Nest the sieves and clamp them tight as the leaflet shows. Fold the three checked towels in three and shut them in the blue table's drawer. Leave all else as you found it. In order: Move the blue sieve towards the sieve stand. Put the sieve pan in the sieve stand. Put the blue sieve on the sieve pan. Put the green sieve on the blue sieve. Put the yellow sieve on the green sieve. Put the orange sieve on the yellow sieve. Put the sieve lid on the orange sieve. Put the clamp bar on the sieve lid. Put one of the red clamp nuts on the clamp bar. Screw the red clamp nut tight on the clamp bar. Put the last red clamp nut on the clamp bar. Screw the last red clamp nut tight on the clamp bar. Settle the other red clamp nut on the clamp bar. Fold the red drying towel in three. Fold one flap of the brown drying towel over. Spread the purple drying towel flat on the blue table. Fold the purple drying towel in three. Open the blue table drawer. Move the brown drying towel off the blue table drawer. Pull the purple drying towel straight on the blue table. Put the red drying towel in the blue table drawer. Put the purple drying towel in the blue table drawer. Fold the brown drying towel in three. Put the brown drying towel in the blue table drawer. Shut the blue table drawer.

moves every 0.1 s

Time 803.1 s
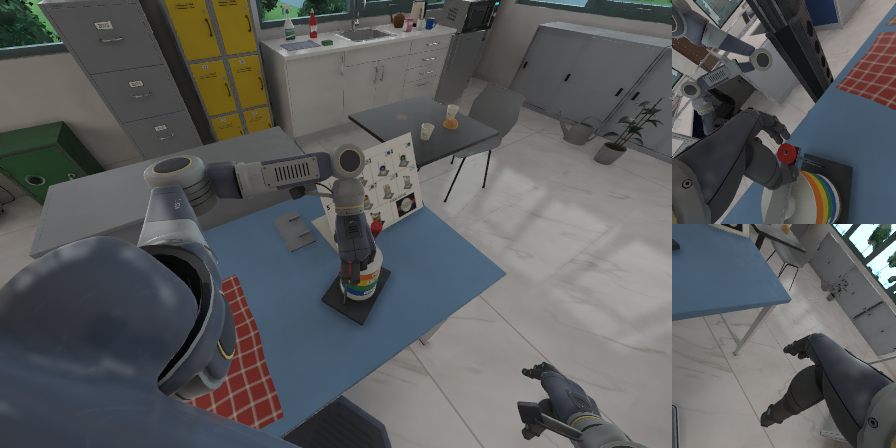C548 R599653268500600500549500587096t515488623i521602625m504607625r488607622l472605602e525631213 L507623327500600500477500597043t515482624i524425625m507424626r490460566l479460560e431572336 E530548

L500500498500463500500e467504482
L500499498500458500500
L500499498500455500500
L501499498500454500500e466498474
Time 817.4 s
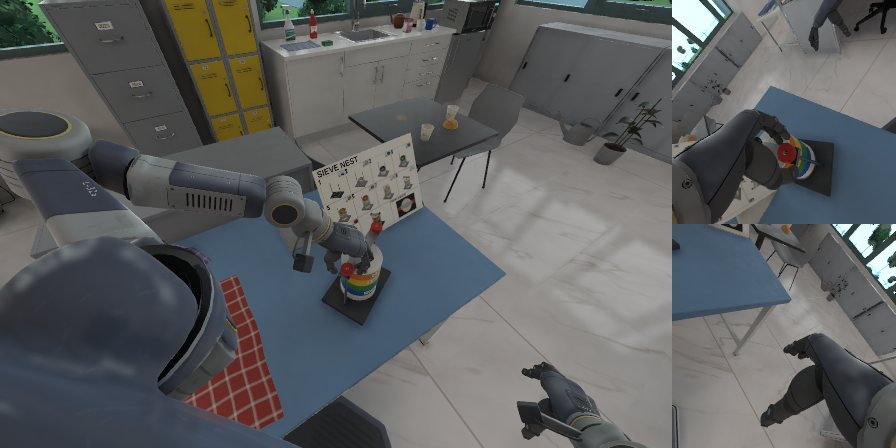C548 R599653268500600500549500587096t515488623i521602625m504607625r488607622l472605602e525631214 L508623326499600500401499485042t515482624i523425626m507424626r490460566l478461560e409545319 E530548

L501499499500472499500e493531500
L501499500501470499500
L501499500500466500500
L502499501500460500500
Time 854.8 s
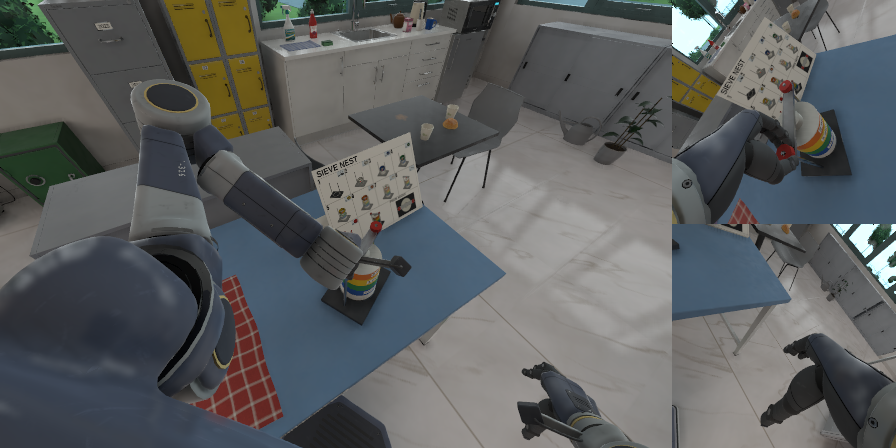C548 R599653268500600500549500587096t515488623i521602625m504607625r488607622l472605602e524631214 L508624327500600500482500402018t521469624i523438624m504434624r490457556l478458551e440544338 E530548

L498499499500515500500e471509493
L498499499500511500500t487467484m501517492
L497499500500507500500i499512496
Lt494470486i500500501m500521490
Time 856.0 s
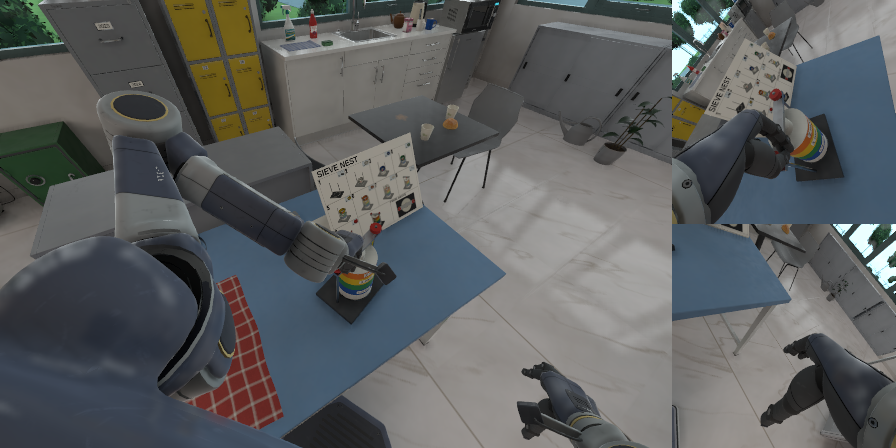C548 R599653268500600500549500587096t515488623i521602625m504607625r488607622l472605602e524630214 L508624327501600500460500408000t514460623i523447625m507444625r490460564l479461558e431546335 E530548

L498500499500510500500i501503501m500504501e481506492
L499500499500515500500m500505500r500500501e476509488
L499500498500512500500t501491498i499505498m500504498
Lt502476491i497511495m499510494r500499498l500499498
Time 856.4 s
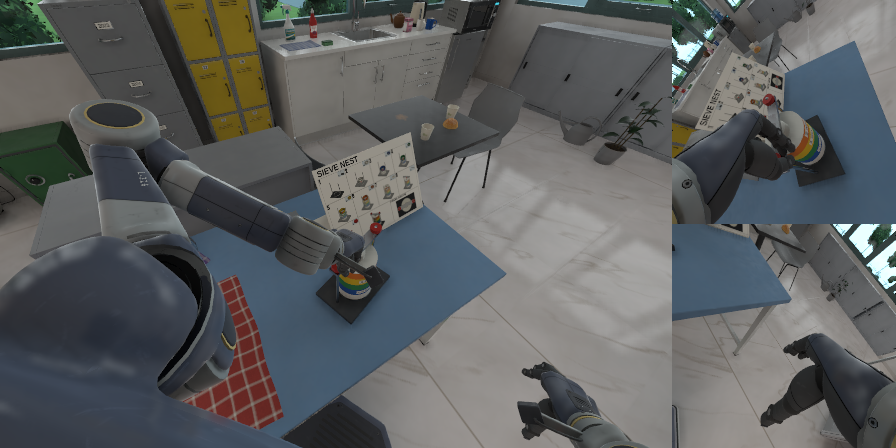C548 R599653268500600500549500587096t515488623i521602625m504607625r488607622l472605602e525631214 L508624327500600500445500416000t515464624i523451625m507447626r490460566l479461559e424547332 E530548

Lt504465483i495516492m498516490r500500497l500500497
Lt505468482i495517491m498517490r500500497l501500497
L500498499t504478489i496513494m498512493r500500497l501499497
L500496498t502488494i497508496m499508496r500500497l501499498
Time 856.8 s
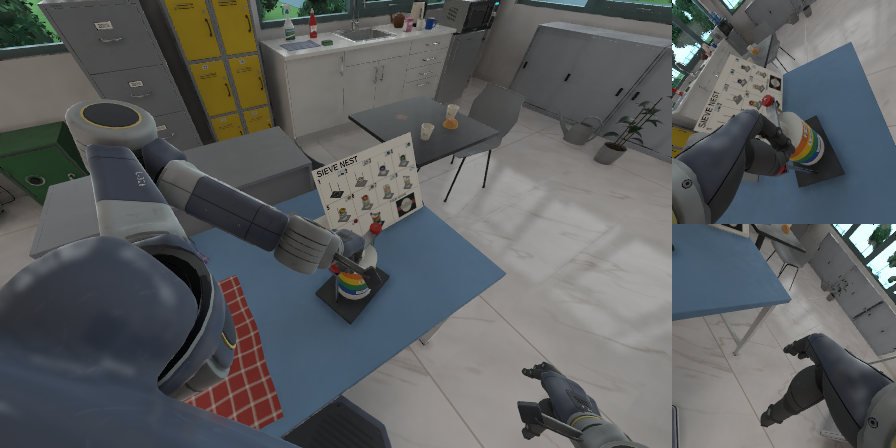C548 R599653268500600500549500587096t515488623i521602625m504607625r488607622l472605602e525631214 L508623327500600500445500417000t514454621i521451625m507449624r490460562l479461556e423547331 E530548

L500493499t502495497i501505498m498504498r500500497l500500498
L501490499t501503500i504501500m498500500r500500497l500500498e498499498
L502488501i501499501m500499501r500500499e496504498
L504487503t500505501i501496501m500497501r500500502l500500502e496508499
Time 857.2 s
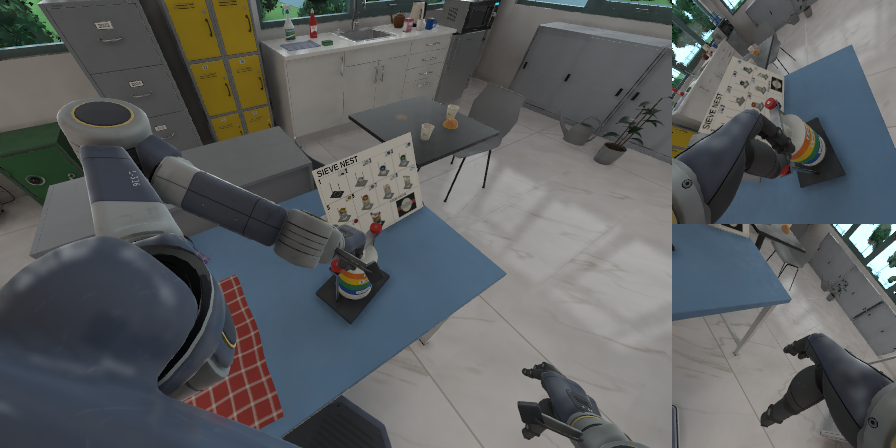C548 R599653268500600500549500587096t515488623i521602625m504607625r488607622l472605602e525631214 L509620327500600500445500417000t514457621i524450625m505449625r490460559l479460553e422547331 E530548

L506488508t499510502i501492500m500491501r500500506l500501502e499508500
L509490513t500510502i500492500m500490501l500501505
L512492518t500510502i500492499m500491501
L514494521t501508501i500489500m500492500r500500502
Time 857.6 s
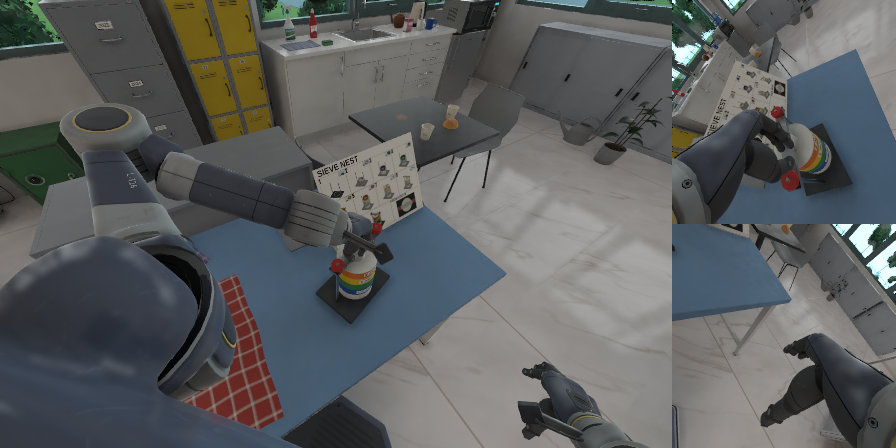C548 R599653268500600500549500587096t515488623i521602625m504607625r488607622l472605602e525631214 L513615333500600500445500417013t514468624i524442626m505438626r490460565l479461558e423548331 E530548

L515496522t500507500i500490500m501494499l500500502
L515497523t500506500i500491500m501494499l500500501e511499506
L515498523t501505501m501495500e512498506
L514499523t501504501i499496500m500496500
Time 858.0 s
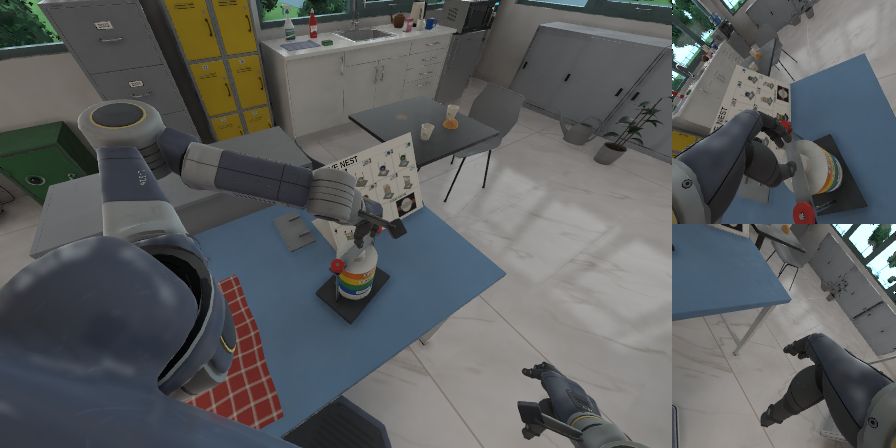C548 R599653268500600500549500587096t515488623i521602625m504607625r488607622l472605602e525631214 L519614343500600500445500417031t514476624i524430626m506430625r490460566l478461560e427548334 E530548

L514500523t501504500i499496500m500496500
L514501523t500503500
L513501522t500504500i500497500m500497500
L512501519e512500505
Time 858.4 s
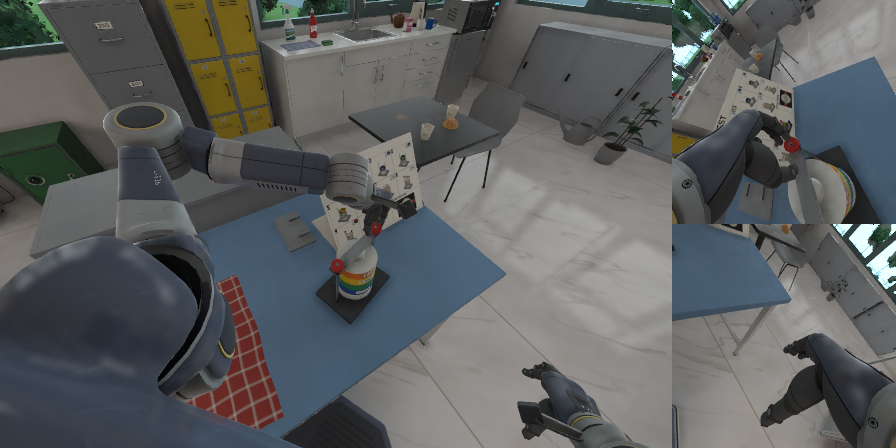C548 R599653268500600500549500587096t515488623i521602625m504607625r488607622l472605602e525631214 L525615353500600500445500417038t515480625i523427626m506426625r490460566l478461560e432550336 E530548

L509501514i500498500m500498500
L506502509m500499500
L503503504
L501504501
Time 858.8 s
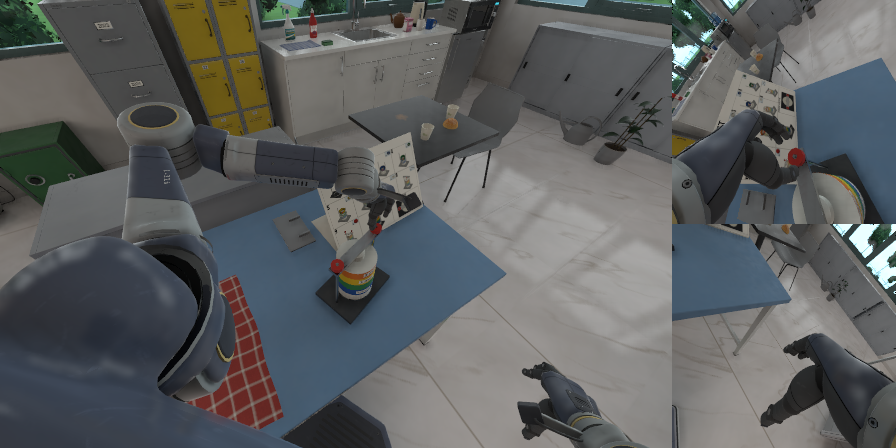C548 R599653268500600500549500587096t515488623i521602625m504607625r488607622l472605602e525630214 L528616359500600500445500417043t515482625i523424626m506424625r490460566l478461560e435551338 E530548

L500504499
L500503498
L500502498
hold
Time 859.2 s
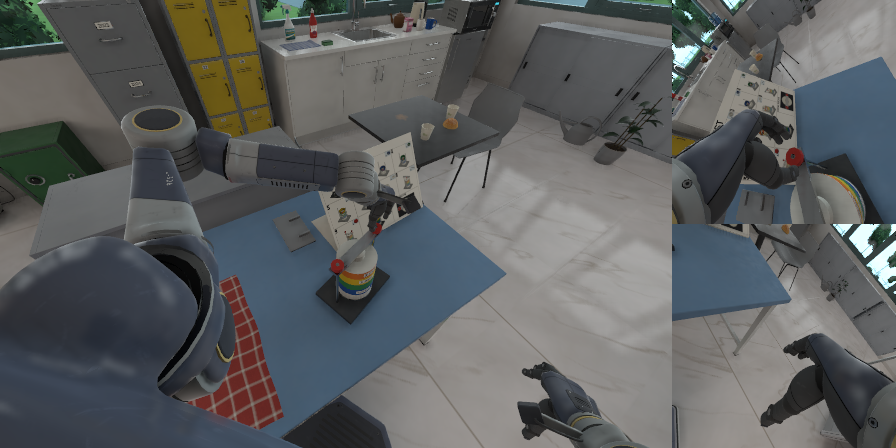C548 R599653268500600500549500587096t515488623i521602625m504607625r488607622l472605602e525631214 L528618359500600500445500417043t515482625i523424626m506424625r490460566l478461560e435552338 E530548

L500500499
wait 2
L500500499
L500502498
L499504498
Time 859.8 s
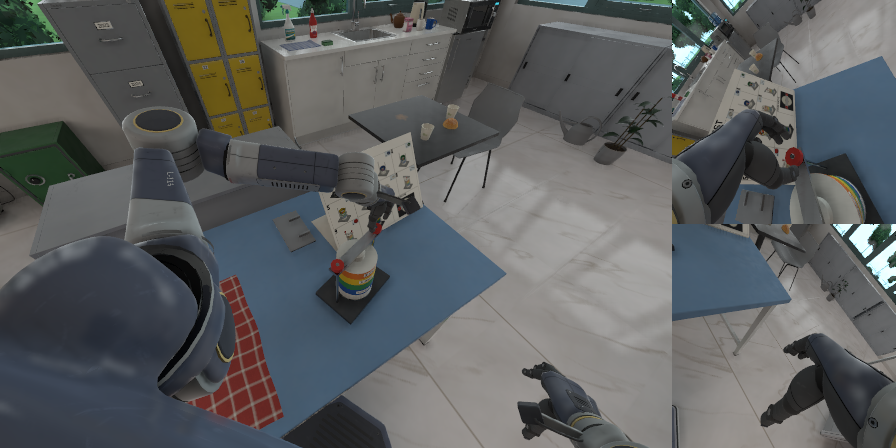C548 R599653268500600500549500587096t515488623i521602625m504607625r488607622l472605602e525631214 L528618359500600500445500417043t515482625i523424626m506424625r490460566l478461560e435552338 E530548

L499505498
L499506498500500501500
L500507498
L500507498
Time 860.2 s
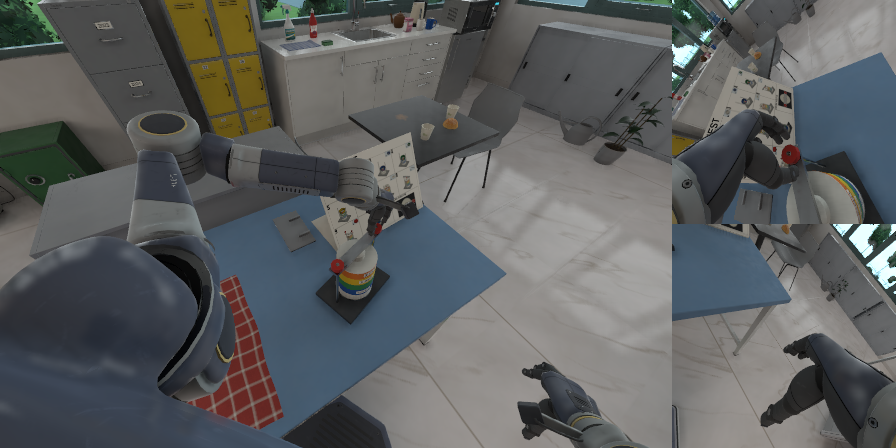C548 R599653268500600500549500587096t515488623i521602625m504607625r488607622l472605602e525631214 L528621359500600500445500417043t515482625i523424626m506424625r490460566l478461560e436554338 E530548

L499506498
L499504498
hold
L500500499
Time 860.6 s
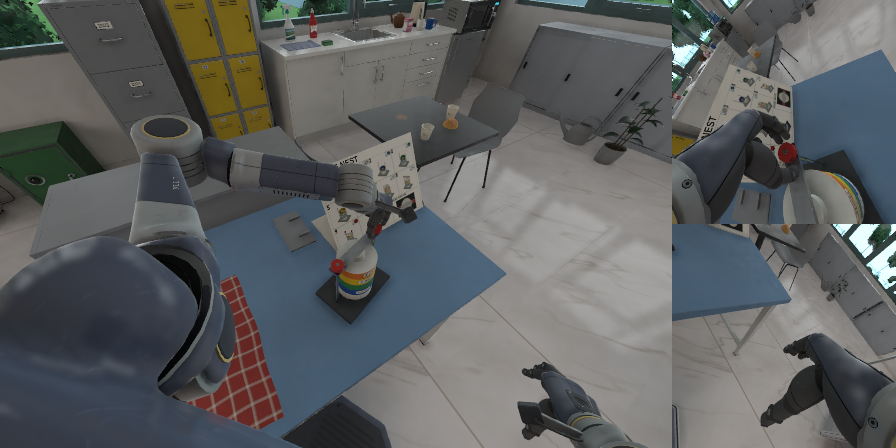C548 R599653268500600500549500587096t515488623i521602625m504607625r488607622l472605602e525631214 L528624358500600500445500417043t515482625i523424626m506424625r490460566l478461560e436555338 E530548

hold
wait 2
Lt500491500i500509500m500509500
Lt500487500i500513500m500512500
Lt500488500i500512500m500512500
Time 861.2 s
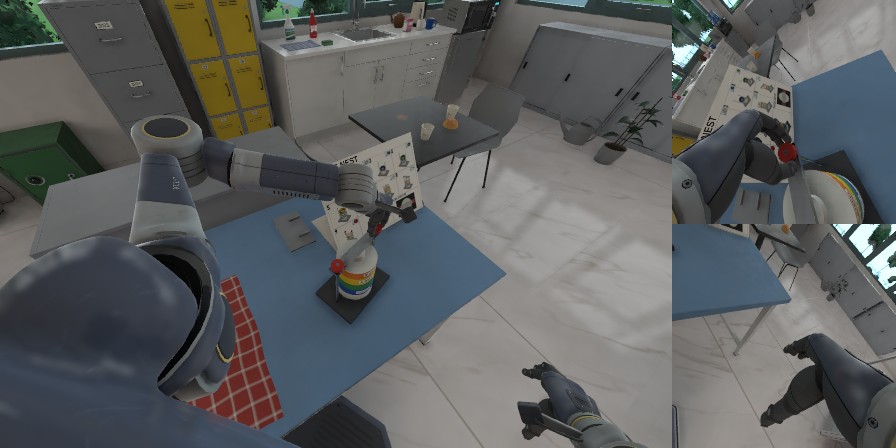C548 R599653268500600500549500587096t515488623i521602625m504607625r488607622l472605602e525631214 L528623358500600500445500417026t515474625i524433626m507432626r490460566l478461560e436556338 E530548

Lt501492498i500504499m500504499r500500499l500500499
Lt502478492i499509496m499510495r500500497l501499498
Lt504466485i498515494m499515492l501499497
Lt504466485i497516494m499517492r500500497
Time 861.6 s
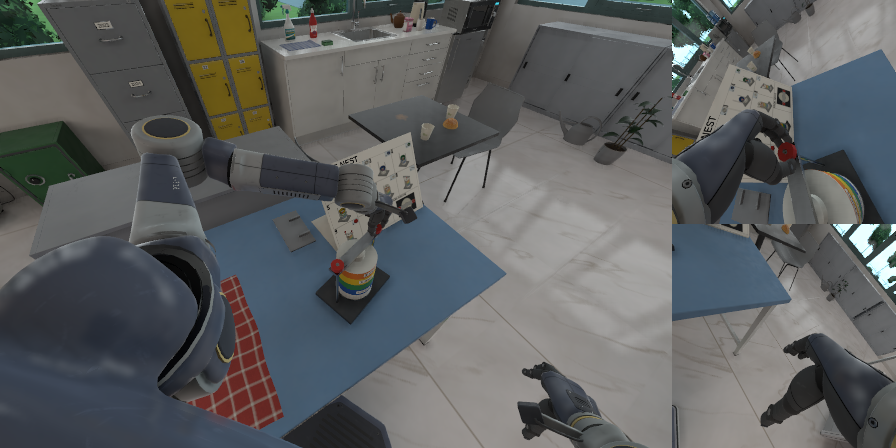C548 R599653268500600500549500587096t515488623i521602625m504607625r488607622l472605602e525630214 L528624358499600500445500417023t515471624i524434625m506433625r490460563l479460557e436556338 E530548

Lt504466485i497517494r500500497l500500498
Lm500517492r500500497l500500498
Lr500500497l500500498
Lr500500497l500499498
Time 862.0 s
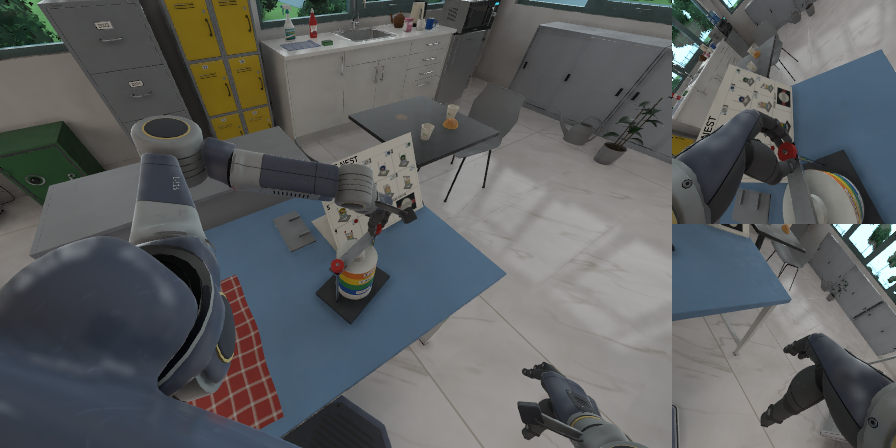C548 R599653268500600500549500587096t515488623i521602625m504607625r488607622l472605602e525631214 L528624358500600500445500417022t515471624i524434625m506433625r491460560l479460554e436556338 E530548

Lt503467485l500499498
Lt503468486m499516493r500499498l500499498
hold
hold
Li498516494r499499499l500499499
L500498499
hold
Lr500499499l500500499
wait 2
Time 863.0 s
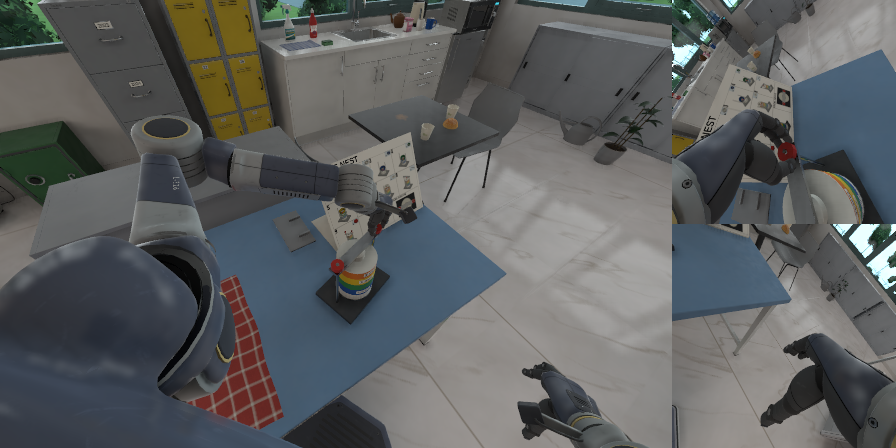C548 R599653268500600500549500587096t515488623i521602625m504607625r488607622l472605602e525631214 L528624358499600500445500417022t515471624i525435625m505433625r490458556l478458551e436556338 E530548

L500498499500502500500
L500498499500504500500
L500498499500507500500e496497498
L500498499501511500500
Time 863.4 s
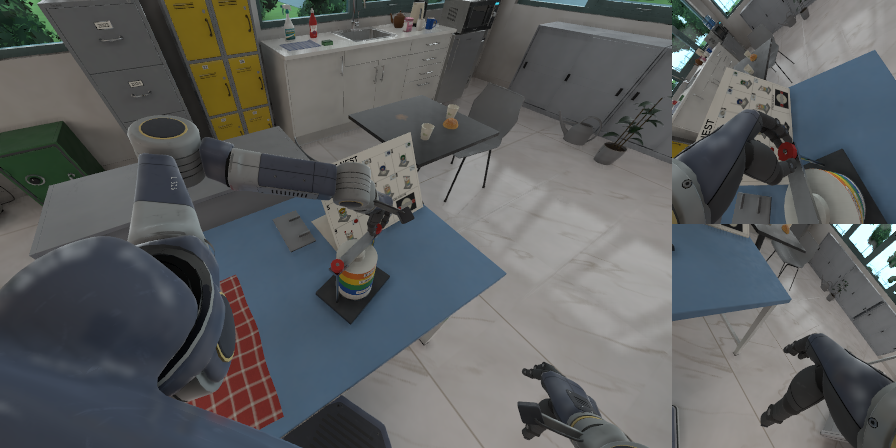C548 R599653268500600500549500587096t515488623i521602625m504607625r488607622l472605602e525631213 L528623358499600500440499420022t516471624i525435625m505433625r490458556l478458551e434555338 E530548

L501498499501512500500
L501498499500512500500t500467485i497517494r500499500
L501498499500509499500e496497498
L501498498500506499500
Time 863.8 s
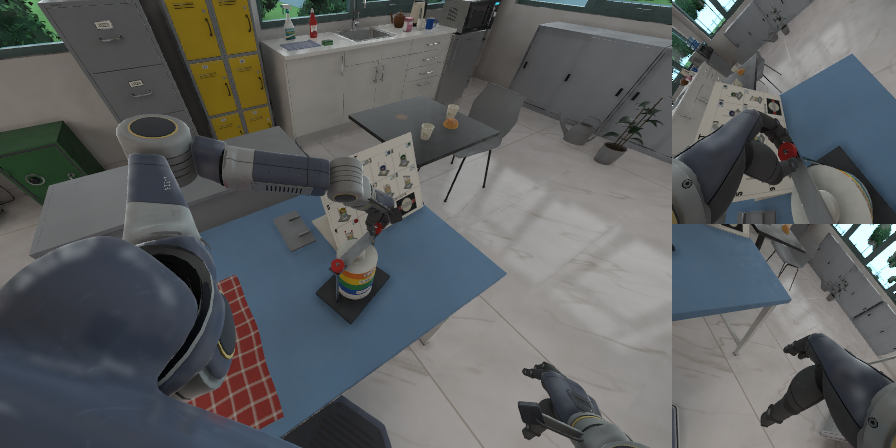C548 R599653268500600500549500587096t515488623i521602625m504607625r488607622l472605602e525631213 L528624358500600500428500430022t519471624i524434625m505434625r490457556l478458551e432554337 E530548

hold
Lt497466485m501515493
hold
hold
L501498498500503500500t496467485
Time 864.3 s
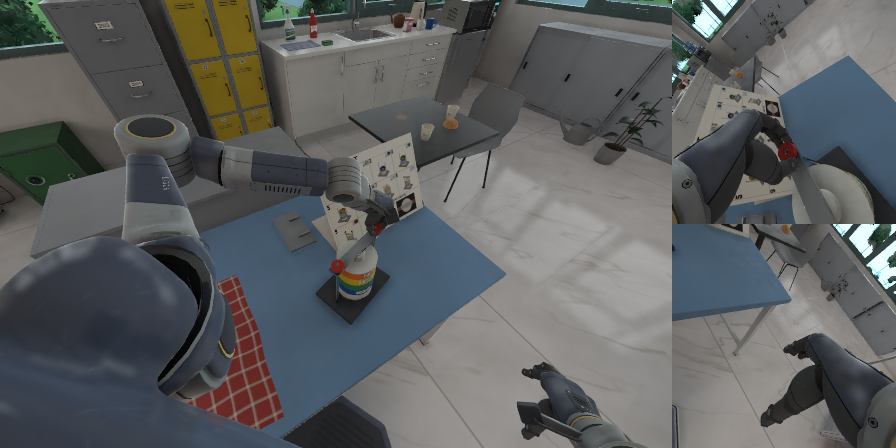C548 R599653268500600500549500587096t515488623i521602625m504607625r488607622l472605602e525630213 L528624358500600500427500432022t519471624i524434625m506434625r490457556l478458551e431554336 E530548

L501498498500505500500
L500498498500507500500
L500498498500509500500t494467485m500514494
L501498498500508500500
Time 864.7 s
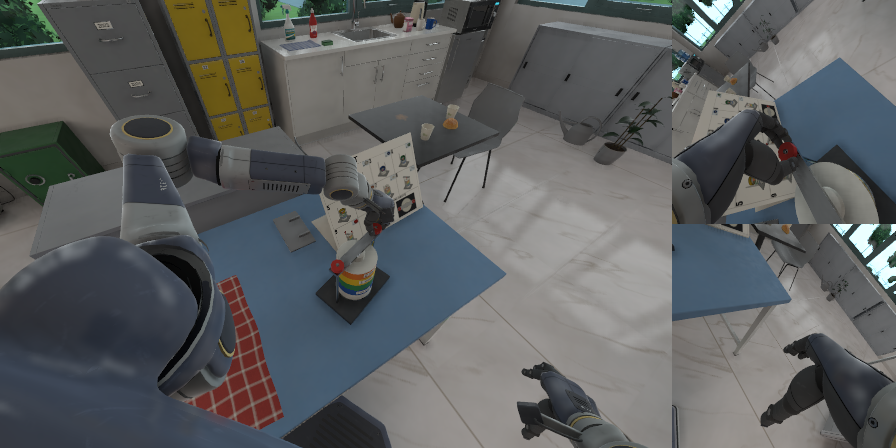C548 R599653268500600500549500587096t515488623i521602625m504607625r488607622l472605602e525630213 L528624358500600500421500439022t520471624i523434625m506434624r490457556l478458551e430554336 E530548

L501498498500506500500
hold
Lt492467485
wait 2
Lt495483494i499509497m500507497
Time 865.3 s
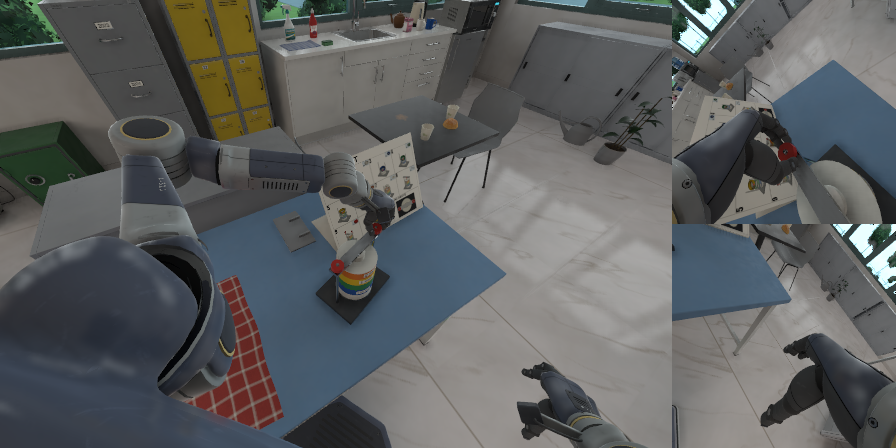C548 R599653268500600500549500587096t515488623i521602625m504607625r488607622l472605602e525630213 L528624358500600500418500442022t520471624i523434625m506434625r490457556l478458551e430555336 E530548

Lt501500500i500501500m500501500
Lt500501500i500499500m500499500
Lt499502500i500497500m500497500
L499499498t499503500i500496500m500496500
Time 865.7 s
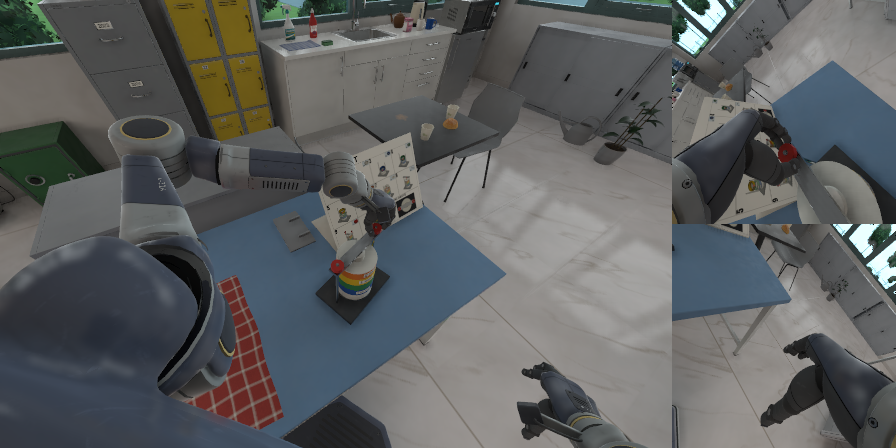C548 R599653268500600500549500587096t515488623i521602625m504607625r488607622l472605602e524630213 L528624358500600500418500443028t520474624i523432625m506432625r490457556l478458551e430554336 E530548

Lt498508500i500492500m500492500r500501502l500501501
Lt497510500i500492500m500491500r500500504l501503503
Lt496507500m500494500r500501503l500501504
Lr500503504l501501503
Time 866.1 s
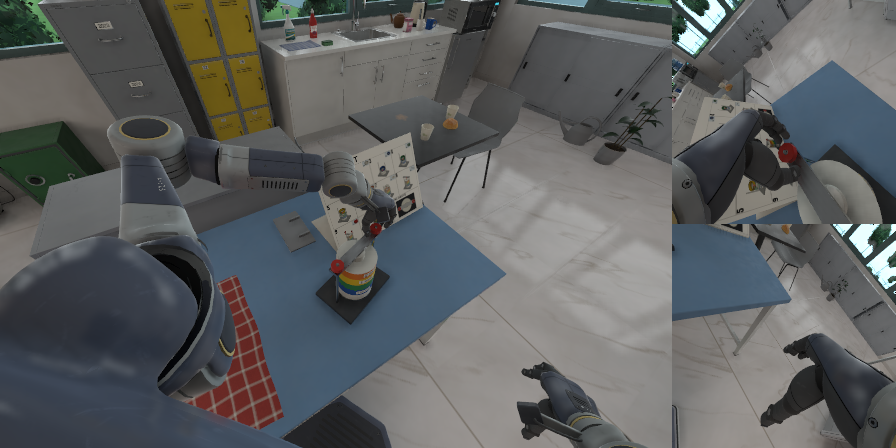C548 R599653268500600500549500587096t515488623i521602625m504607625r488607622l472605602e525630214 L528624358500600500418500443045t517483624i523423625m506423625r490458560l478460554e430554336 E530548

Lt498501500r500502504l501501505
Lr500502504
Lt499500500r500500502l500500503
Lr500500502
Ll500500501
Lr500500502
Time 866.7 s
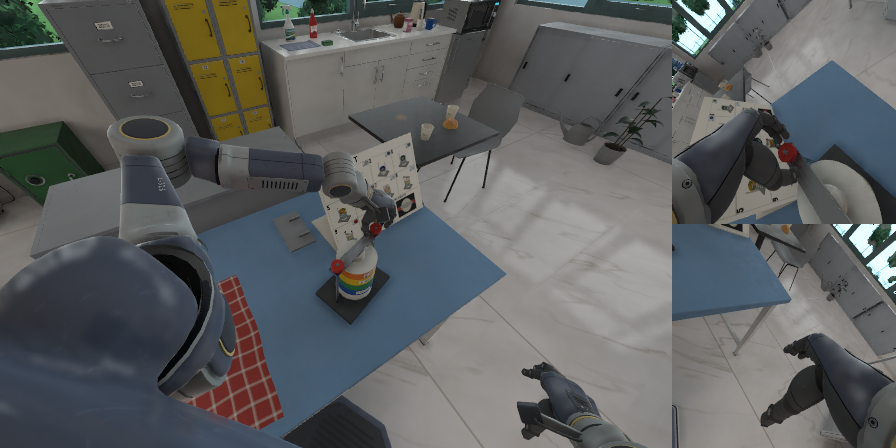C548 R599653268500600500549500587096t515488623i521602625m504607625r488607622l472605602e525630214 L528624358500600500418500443046t515484624i523423625m506423625r490460565l478461559e430554336 E530548

hold
hold
L500500499
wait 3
L500497498
L500495498
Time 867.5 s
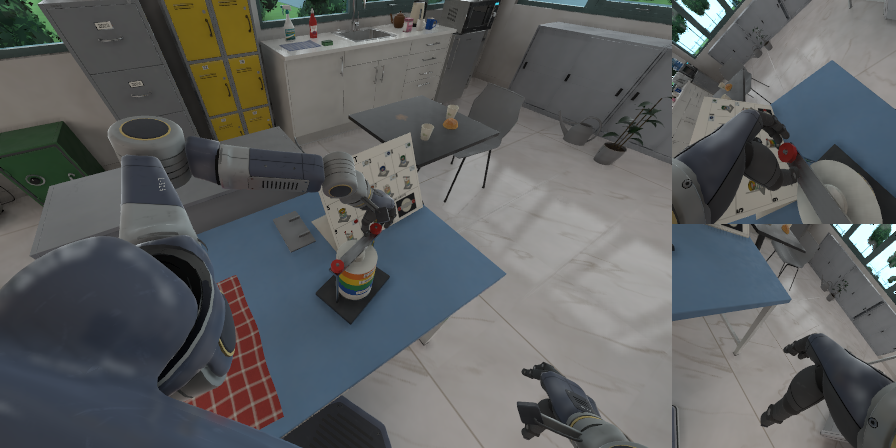C548 R599653268500600500549500587096t515488623i521602625m504607625r488607622l472605602e525630214 L528624358500600500418500443046t515484624i523423625m506423625r490460566l479461559e430554336 E530548

L500491499
L499487498e499490498
L498484496
L495483492501498500500
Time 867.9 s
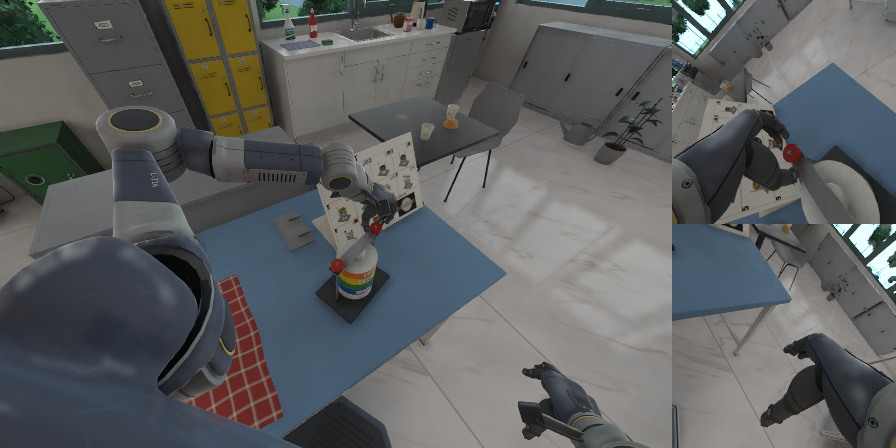C548 R599653268500600500549500587096t515488623i521602625m504607625r488607622l472605602e525631214 L527618358500600500418500443046t515484624i523423625m506423625r490460566l479461559e429550335 E530548

L490483485501495500500
L485484478500493500500e486495492
L480486472500491500500e481502490
L476488467500490500500
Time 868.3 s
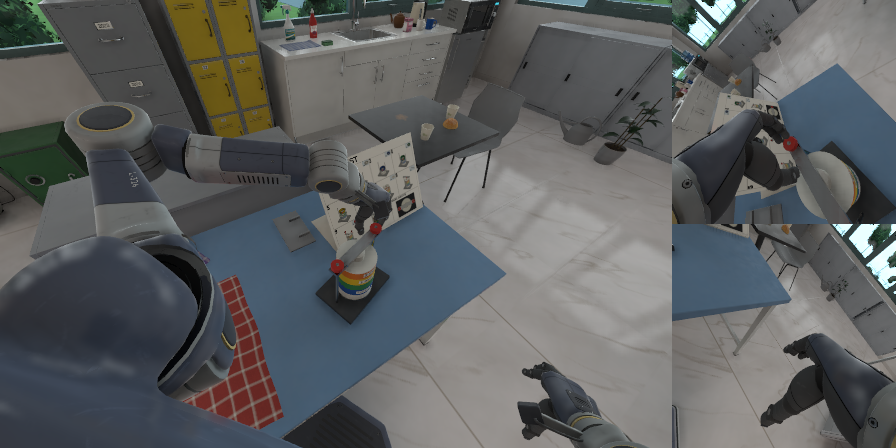C548 R599653268500600500549500587096t515488623i521602625m504607625r488607622l472605602e525631214 L521612349500600501424500435046t515484624i523423625m506423625r490460566l479461559e422548331 E530548

L475491464500490500500e482505488
L476493463500490500500e483508489
L476496462499490500500e487506490
L476498462499491501500e488500491
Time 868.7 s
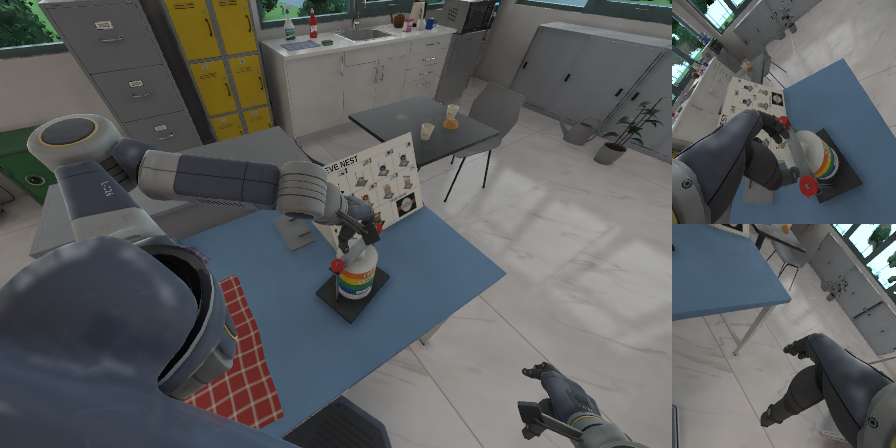C548 R599653268500600500549500587096t515488623i521602625m504607625r488607622l472605602e525630214 L512609336501600501433501425046t515484624i523423625m506423625r490460566l479461559e415550326 E530548

L476499462500491501500e491494492
L477500464500492501500e493494493
L486500477500495500500e496496496
Le500498499
